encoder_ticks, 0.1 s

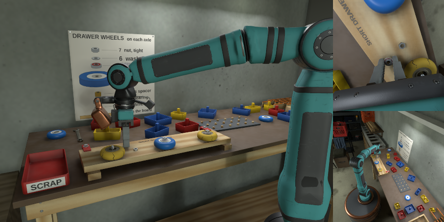R joints -40 -4 109 0 76 -26, 481 346 57, 0 0 -100, -91 41 0, 20. Base. Camera -185 670 345, 78 -58 -24, -59 -80 1
1599,1999,3286,2048,2907,1747,20,0,0,2048

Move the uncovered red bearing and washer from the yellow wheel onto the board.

1598,2000,3292,2048,2900,1748,0,0,0,2048
